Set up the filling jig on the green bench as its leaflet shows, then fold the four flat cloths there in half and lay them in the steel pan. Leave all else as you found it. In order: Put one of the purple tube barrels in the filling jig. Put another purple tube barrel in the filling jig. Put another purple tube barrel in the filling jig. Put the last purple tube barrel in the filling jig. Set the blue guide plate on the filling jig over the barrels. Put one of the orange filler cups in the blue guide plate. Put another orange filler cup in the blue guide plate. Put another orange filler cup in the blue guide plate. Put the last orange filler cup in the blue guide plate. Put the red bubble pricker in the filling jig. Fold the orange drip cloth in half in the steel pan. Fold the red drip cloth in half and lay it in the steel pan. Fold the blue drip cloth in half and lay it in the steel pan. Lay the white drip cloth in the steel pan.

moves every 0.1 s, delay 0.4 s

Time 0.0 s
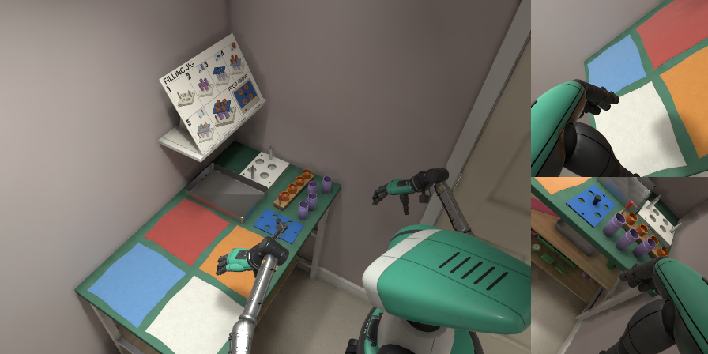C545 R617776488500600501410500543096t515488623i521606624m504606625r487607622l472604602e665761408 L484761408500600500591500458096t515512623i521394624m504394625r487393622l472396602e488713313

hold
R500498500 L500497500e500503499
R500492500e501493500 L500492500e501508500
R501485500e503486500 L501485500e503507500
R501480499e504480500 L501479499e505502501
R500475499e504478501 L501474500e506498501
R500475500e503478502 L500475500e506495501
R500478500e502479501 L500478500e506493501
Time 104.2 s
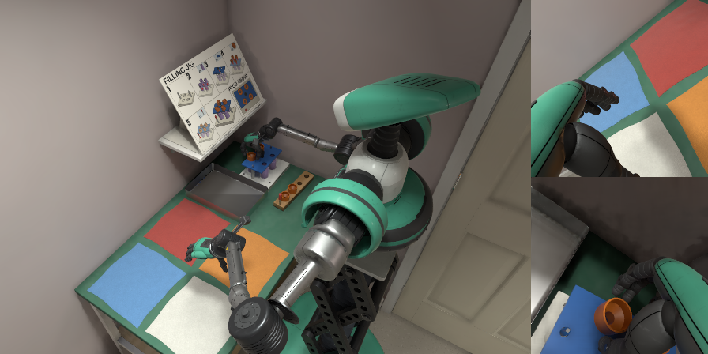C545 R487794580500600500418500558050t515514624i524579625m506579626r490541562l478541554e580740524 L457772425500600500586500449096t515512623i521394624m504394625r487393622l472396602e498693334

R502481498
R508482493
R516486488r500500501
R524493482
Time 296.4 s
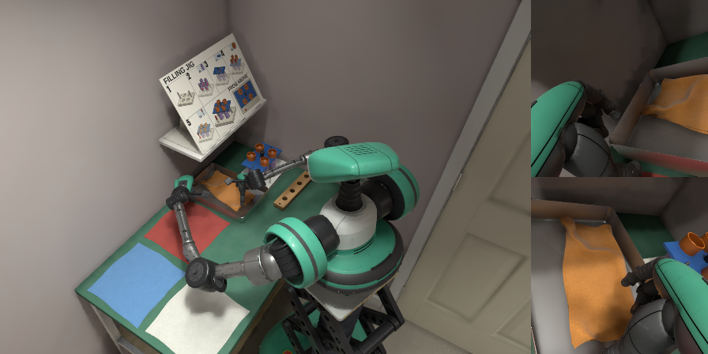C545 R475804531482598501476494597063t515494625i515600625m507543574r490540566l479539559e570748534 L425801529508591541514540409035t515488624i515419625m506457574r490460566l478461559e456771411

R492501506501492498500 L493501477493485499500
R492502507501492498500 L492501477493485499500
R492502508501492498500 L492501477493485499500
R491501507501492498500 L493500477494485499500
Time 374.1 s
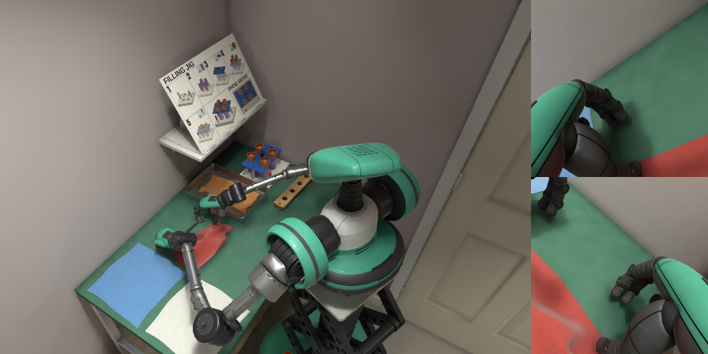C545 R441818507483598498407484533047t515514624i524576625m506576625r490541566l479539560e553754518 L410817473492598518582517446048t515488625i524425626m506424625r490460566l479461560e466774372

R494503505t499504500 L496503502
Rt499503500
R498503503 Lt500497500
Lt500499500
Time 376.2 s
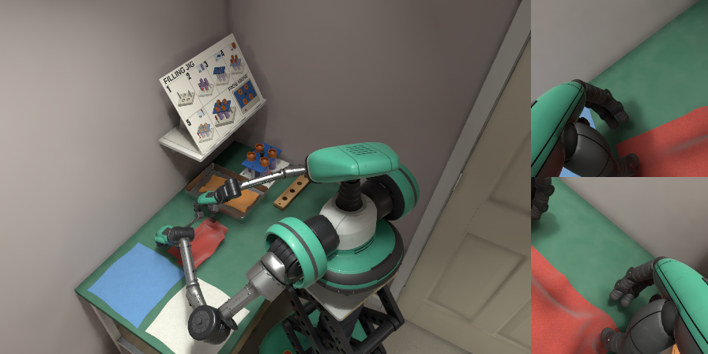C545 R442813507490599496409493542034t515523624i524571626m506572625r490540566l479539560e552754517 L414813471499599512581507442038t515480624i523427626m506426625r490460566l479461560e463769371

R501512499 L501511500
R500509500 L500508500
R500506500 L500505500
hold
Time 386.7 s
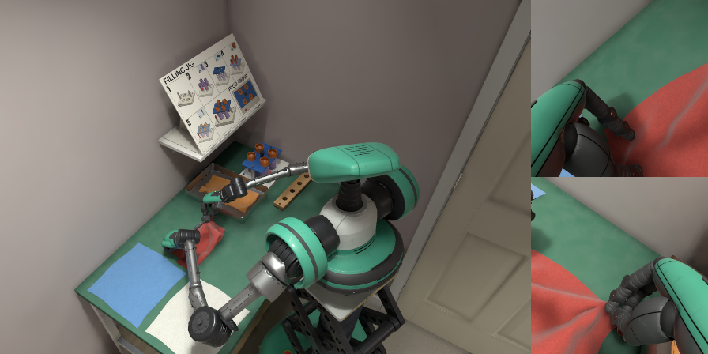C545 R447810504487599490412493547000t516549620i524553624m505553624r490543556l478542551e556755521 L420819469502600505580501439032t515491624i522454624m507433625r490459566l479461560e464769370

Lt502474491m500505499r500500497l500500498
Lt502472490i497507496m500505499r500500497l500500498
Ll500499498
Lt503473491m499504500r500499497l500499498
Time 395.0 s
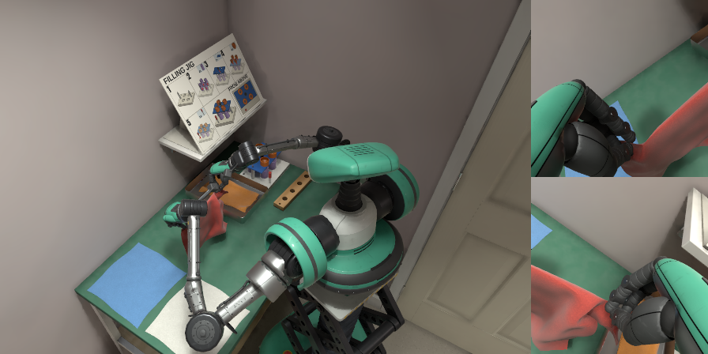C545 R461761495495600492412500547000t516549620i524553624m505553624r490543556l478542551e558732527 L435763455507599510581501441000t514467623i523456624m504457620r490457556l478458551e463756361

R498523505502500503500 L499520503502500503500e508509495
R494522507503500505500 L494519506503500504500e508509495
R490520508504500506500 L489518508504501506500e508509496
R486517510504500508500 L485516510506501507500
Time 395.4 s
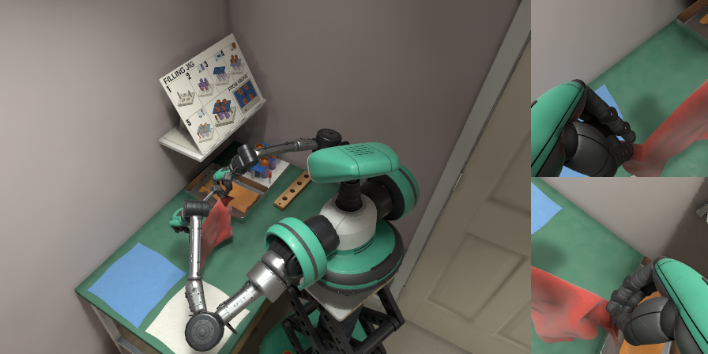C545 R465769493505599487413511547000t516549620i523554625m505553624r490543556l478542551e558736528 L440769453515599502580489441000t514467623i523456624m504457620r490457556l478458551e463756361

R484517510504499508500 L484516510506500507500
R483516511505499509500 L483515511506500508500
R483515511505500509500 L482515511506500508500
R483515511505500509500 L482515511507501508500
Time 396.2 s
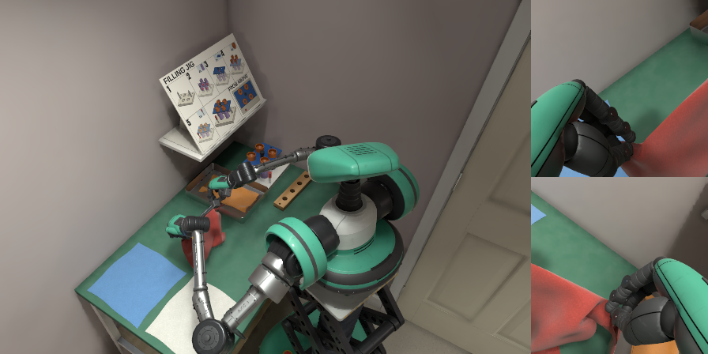C545 R455786501487599497412489546000t516549620i524553625m505553624r490543556l478542551e560744528 L430784460498599514580510440000t514467623i523456624m504457620r490457556l478458551e468763358

R483514511504500508500e496509495 L482515511507501507500
R482514512504500509500e495509493 L481515511506500507500
R481513512504500509500 L481515511506500508500
R482514511504499509500 L482515511506501508500
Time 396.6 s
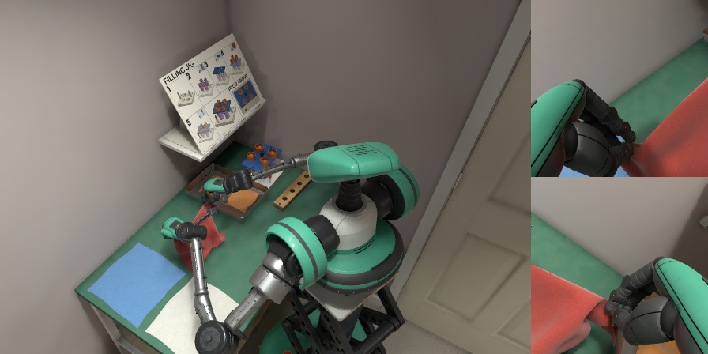C545 R446792506474597503414475544000t516549620i524553625m505553624r490543556l478542551e559749526 L422791465487597523577524441000t514467623i523456624m504457620r490457556l478458551e470766359

R483514512504499509500 L482515511507501507500
R482514512504500509500 L481514512507500507500
R482514512504500508500 L482514512506500507500
R483512511504500508500 L483513511505501507500
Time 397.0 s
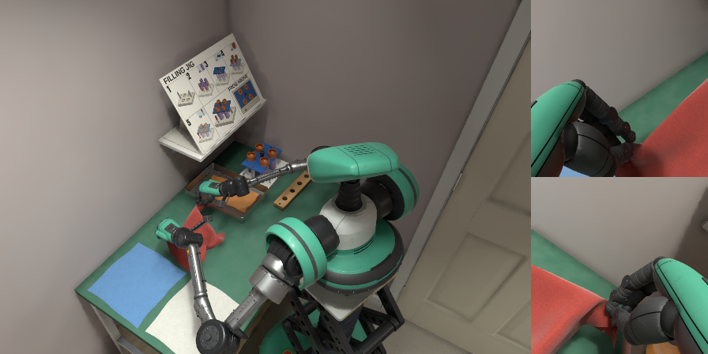C545 R438798511463593509417463541000t516549620i524553625m505553624r490543556l478542551e557753523 L413798470477592531573537443000t514467623i523456624m504457620r490457556l478458551e471770361

R484511510503500507500 L484512509505501506500
R487510509503500506500 L486510508505500505500
R489509508503500506500 L488509508504500505500
R490507507502500505500 L491507506503500504500
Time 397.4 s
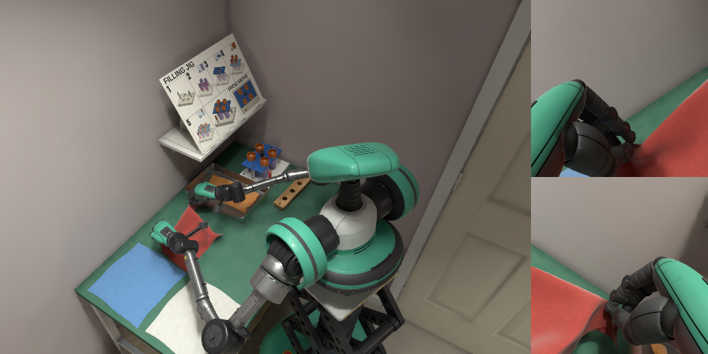C545 R430804516452587513421451538000t516549620i524553625m505553624r490543556l478542551e554759517 L405804476469587539568549446000t514467623i523456624m504457620r490457556l478458551e473778366

R493506505502500504500 L492505505503500503500
R495504503 L494504504502500503500
R497503502501500502500 L497503502501500502500
L499501501
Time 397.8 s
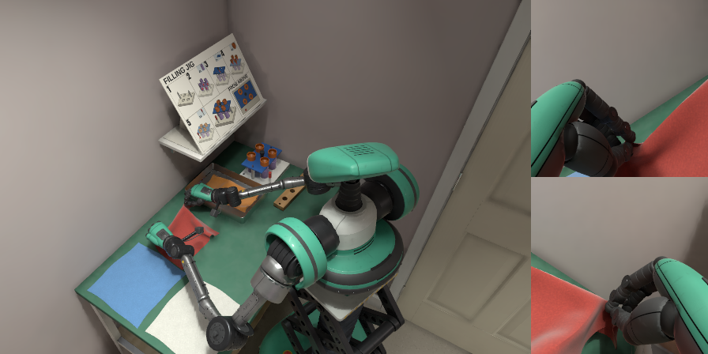C545 R423809520445582517426442535000t516549620i524553625m505553624r490543556l478542551e550764509 L398809480462581544563557448000t514467623i523456624m504457620r490457556l478458551e475784372

hold
R500499500
hold
Lt504477491
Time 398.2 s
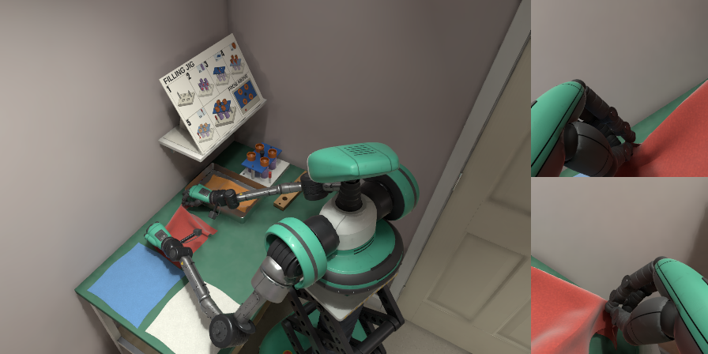C545 R420811522441579518428439533000t516549620i524553625m505553624r490543556l478542551e548765504 L396811481460579547561561450000t514466623i523456624m504457620r490457556l478458551e476787375

R500500500t501512494i497492496m501493496r500500501l500500501 Lt503481493i497506496m501501499r500500501l500500501
R500500500499500499500t500494501i499504500m501506500r500499502l500500503 L500500500t502496499i501491502m502486504r500502504l501502503
R500501500t499476504i501514501m501519501r500498506l500499505 L499501500499500499500t501512502i502476503m501474505r500502508l501502507
R500501500499500499500t499475504i500519501r500498509l500498504 L500501500499500498500t500518502i501473501m501476503r500502508l500501504
R500500500499500498500t499474503m501517501l500499503 L500500500499500498500i500481500m501482501l500500502
R500500500t499486501i499510500 L500500499499500499500t500508500i499489499m501490500r500501503l500500502
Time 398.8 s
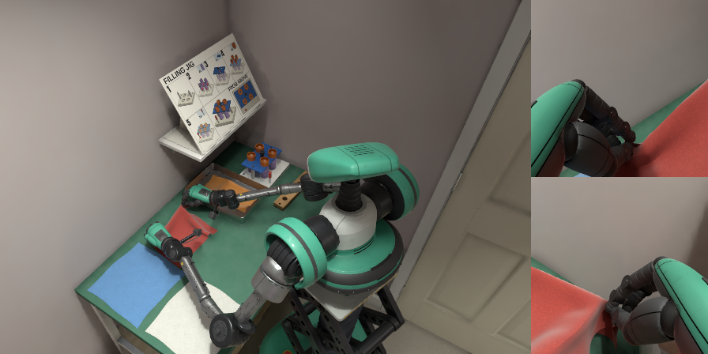C545 R420811522441579518429438533000t516549620i524553625m505553624r490543556l478542551e548765503 L396811481459579547561561450000t514466623i523455624m504457620r490457556l478458551e476787376

R500500500l501500502
Lr500500501
hold
Rl500500501 Ll501500501
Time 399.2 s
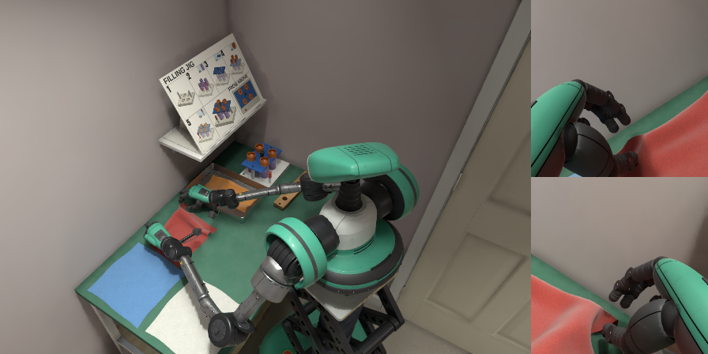C545 R420812522443580517427441534032t516525624i524572626m506572625r490540565l478540556e547764503 L395812481461580546562559449035t515480624i524429625m505430625r490460565l478460557e475786376

hold
hold
Rl500499501 Ll500501501
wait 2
R500494500499501499500 L501495500499500499500
R501489499499501497500l501500500 L501489500498500498500
R503484498498500496500 L503484499497500496500
R505482498498500495500e504484518 L505482497496499495500
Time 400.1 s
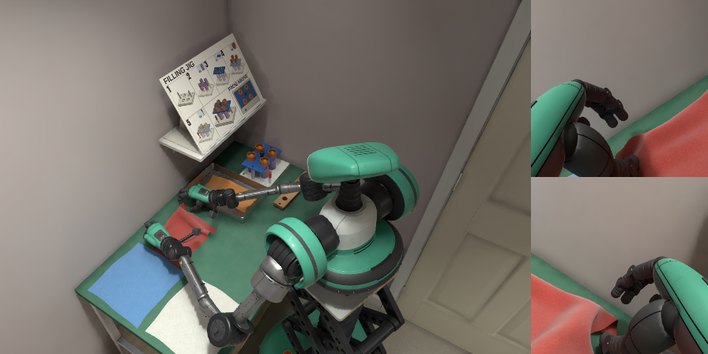C545 R420812522443580517427441534043t515518625i524576626m507576625r490540566l478539559e547764503 L395812481461580545562559449042t515482624i524425625m506425625r490460566l479461560e475786375

R507482496497500494500e504482518 L507482495496499495500
R509483494497500494500e505484517 L509483494496500495500
R509486494497500494500 L509486495496500495500
R507490495498500495500 L507490496496500496500
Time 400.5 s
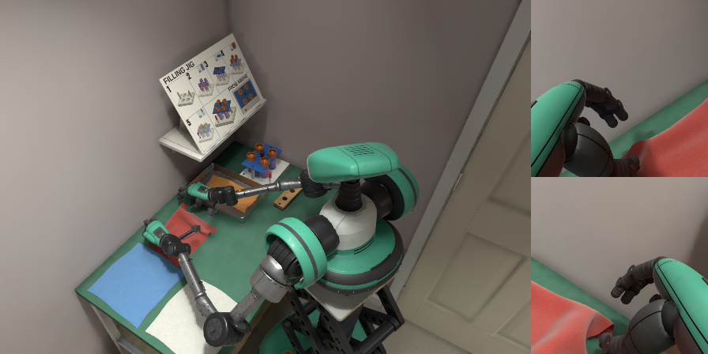C545 R421808522446583516425444536043t515518625i524576625m507576625r490540566l479539559e548762506 L396808481464583543564556448042t515482624i524425625m506425625r490460566l478461560e472782374

R503495497 L503495498
R501498500499500499500 L501498499
L500499500
R500499500500500500500
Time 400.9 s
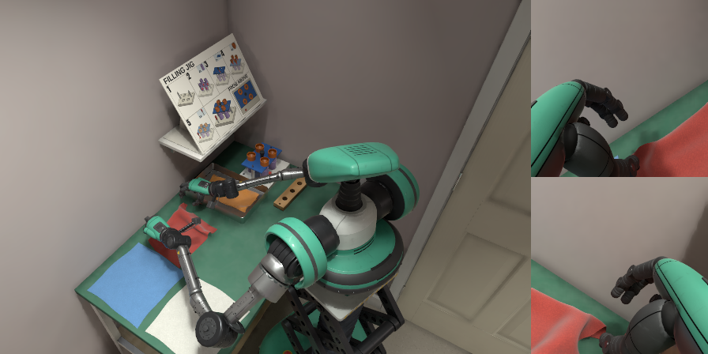C545 R425801520453588513421452539043t515518625i524576625m507576625r490540566l479539559e549755513 L400801479470587538569548445042t515482624i524425625m506425625r490460566l478461560e468775370

Rt500498500i500503500m500503500 Lt500503500i500497500m500497500
R502500498500500499500t500492500i500508500m500508500 L502500498499500500500t500509500i500491500m500491500
R504501496499500498500t500491500i500509500m500509500 L503501497498501499500i500491500m500491500
R506502495499500497500 L505502494497501498500e495488493
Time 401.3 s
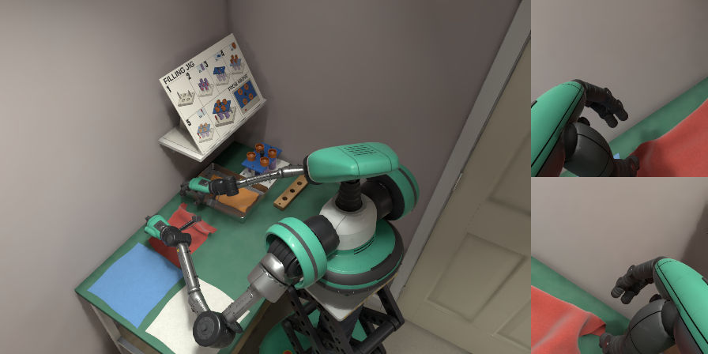C545 R425800519456589512420455539043t515518625i524576625m507576625r490540566l479539559e550754515 L401800478471589536570545444042t515482624i524425625m506425625r490460566l478461560e467773369

R508502493499500495500 L507502492496502497500e495484491
R510503489498500493500 L509503490495503496500
R512503487497500492500 L510503487494503495500
R514504486497500491500 L512504486492504494500
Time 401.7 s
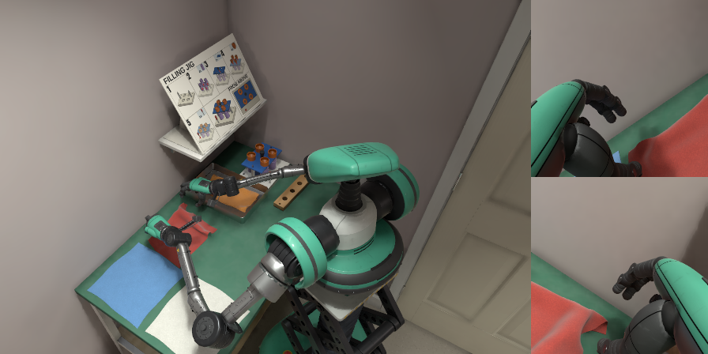C545 R427800518457590511419457540058t515510625i524584626m507584625r490540566l479539559e550754515 L402800477473590535570543443058t515490624i524416625m506416625r490460566l478461560e466772369

R515503486497500491500 L513504486492504494500
R515504485497500491500 L513504486492504494500
R515505485496500491500 L512505486492504494500
R514504485496499491500e499494502 L512504486492504494500
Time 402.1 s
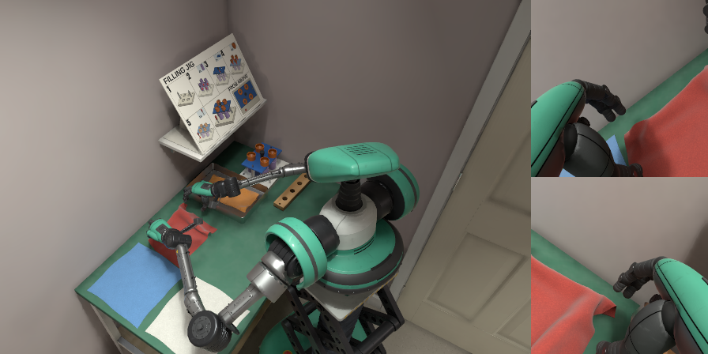C545 R432802513467594508415467541062t515509625i524585625m507585625r490540566l479539559e551752516 L406802472480594528570534437061t515491624i524415625m506415625r490460566l478461560e465765364

R514504486497499490500 L513504486492504494500
R515505486497500490500 L513504486492504494500
R515504485497500491500 L513505486492505494500
R514504485497500491500 L512505486492505494500
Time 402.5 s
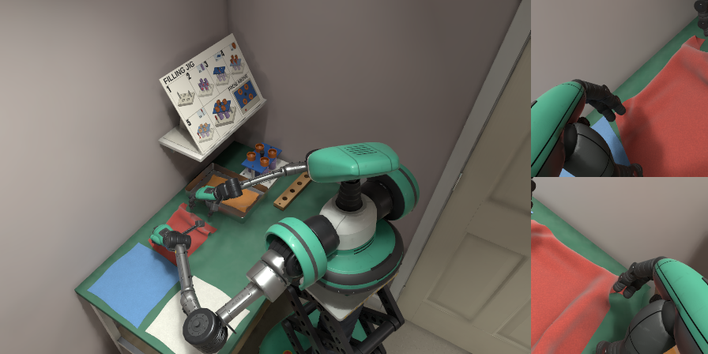C545 R439804507480598504412480542062t515509625i524585625m507585625r490540566l479539559e552752518 L412804466490598518568520430061t515491624i524415625m506415625r490460566l478461560e463756360

R514505486497500491500 L512505486492504494500
R513508487497500491500 L512508488492503495500
R511511489496500491500 L511511490493502495500
R508514491496500492500 L509514492494501495500
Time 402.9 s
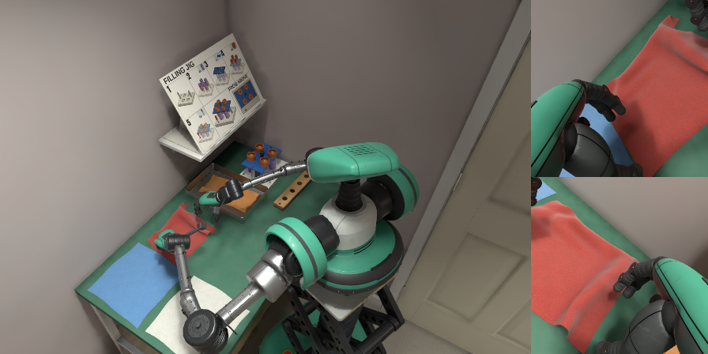C545 R446806500494600500410494543062t515509625i524585625m507585625r490540566l479539559e552750518 L418807459500600507564505423061t515491624i524415625m506415625r490460566l478461560e464753358

R506516493497500494500 L506517494494500496500
R504516496498500496500 L504515497496500498500
R502513498 L502512499498500499500e494490504
R501509500 L501508500
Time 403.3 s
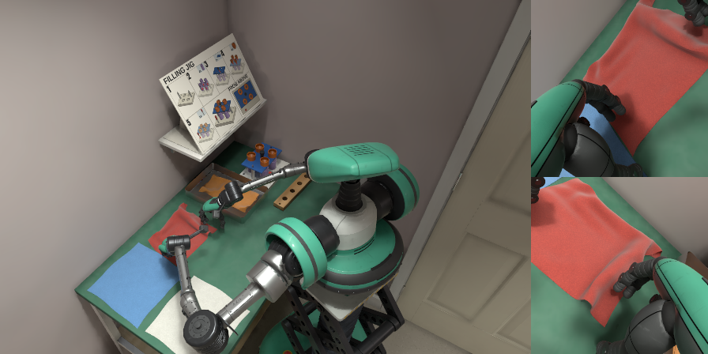C545 R452811495507600495410508543062t515509625i524585625m507585625r490540566l479539559e551751517 L423811454508600496561492421061t515491624i524415625m506415625r490460566l478461560e464752357

R500506500 L500506500
R500503500e499497500
Re499497500
hold
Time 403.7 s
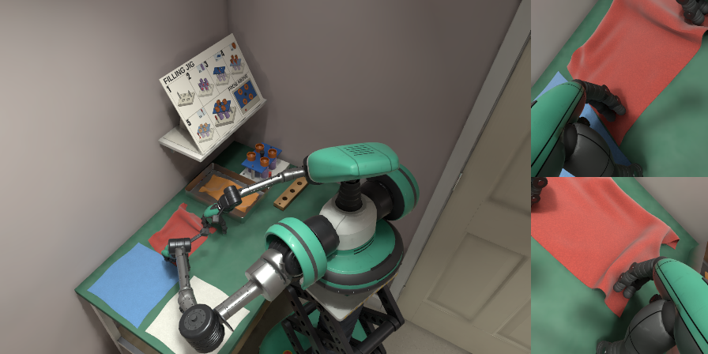C545 R453817493512599492411514542062t515509625i524585625m507585625r490540566l479539559e550754515 L425817453511599491561486422061t515491624i524415625m506415625r490460566l478461560e462748359

Lm501498501
Rm499500501 L501502499
R502501500 L503502499
R505502499500501499500 L505502498i500499500
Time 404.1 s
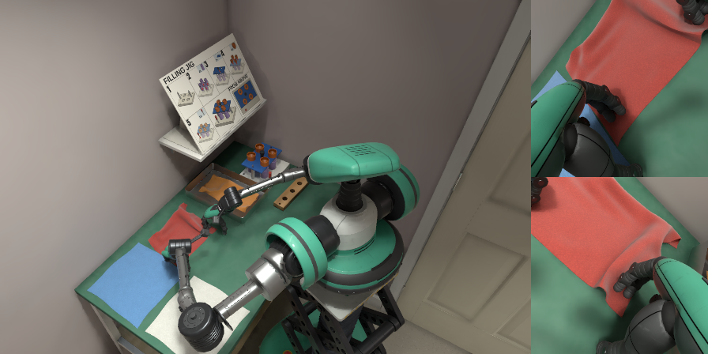C545 R453818493511599493410513542062t515509625i523585625m507585625r490540566l479539559e550754514 L425817453511599491561486422060t515491624i524416625m506416625r490460566l478461560e461747359

R509502499500502499500 L509502497
R513502499499502499500m500497501e508507507 L513502496
R516502498499503498500e510512507 L517502494499501498500m501501501
R518502497499504498500m499494500e511510507 L519502493
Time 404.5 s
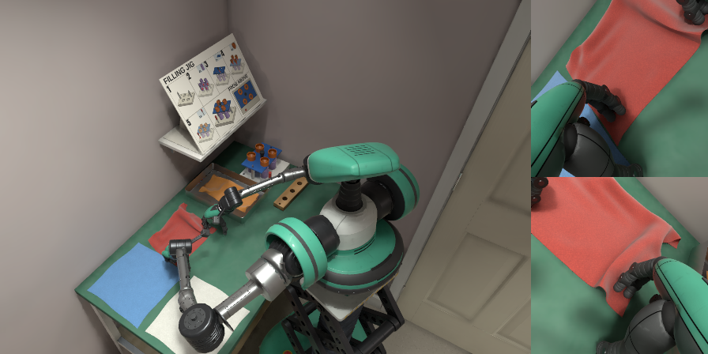C545 R454818493511599493410513543062t515508625i523585625m506586625r490540566l479539559e550754515 L425817453510599491561487422061t515491624i524415625m506415625r490460566l478461560e461748359

R519503497499504498500m499493500 L519502493m501504501
R520503497499504498500m499492500 L520502493498500498500
R520502496499504498500 L520502492m500506500
R519502496499503498500m499493500 L520503492m500507500
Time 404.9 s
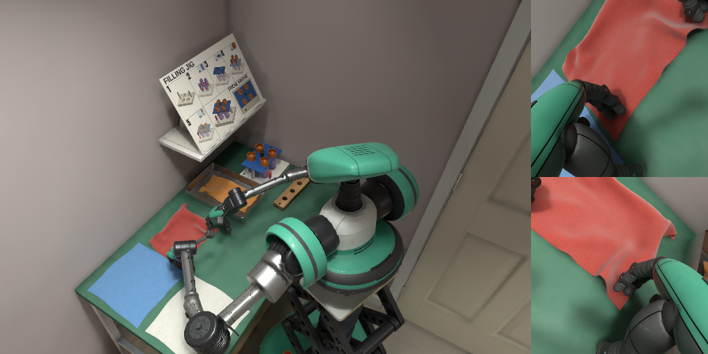C545 R458817492511599492412513546064t515508625i524585625m507589626r490540566l479539559e553756517 L430817451511599492561487422063t515491624i524415625m506411625r490460566l478461560e465752356

R519502495499502498500 L519502491
R519502494499502497500 L519502491498500498500m500506500
R519501494499502497500m500497499 L518502491
R518501494 L518502491498500498500
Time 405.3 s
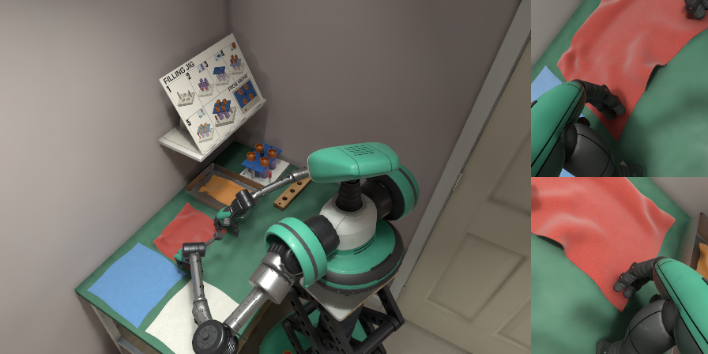C545 R466817491511599491415514550062t515508625i524585625m506585626r490540566l479539559e558758521 L438817449511599491561486422062t515491624i524415625m506412626r490460566l478461560e470756353

R518501493499501498500 L518501490
R518501493499501498500i500498500m500502500 L518501490498500498500
R516501494499501498500i500496500m500503501e506499505 L516501491m501503500
R514501495499501498500i500495500m500504501 L513501493498500499500
